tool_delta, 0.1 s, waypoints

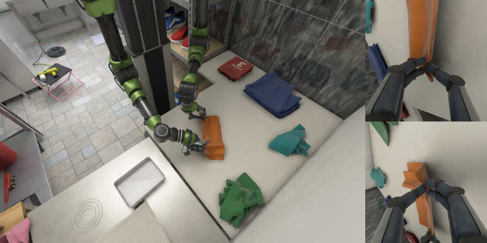R 82 797 387, 61 79 -3, -79 61 4, 0, tips 0 -7 144, 12 7 146, -12 7 145. L 93 798 582, 62 78 -2, -78 62 4, 0, tips 0 6 144, 12 -9 147, -12 -8 146. Base. Camera 1710, -2 82 57, 100 2 0

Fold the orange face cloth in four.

R499523496504500500500t500521487i500483491m500482491 L500523495496500500500t500478487i500522489m500518491 B500500500
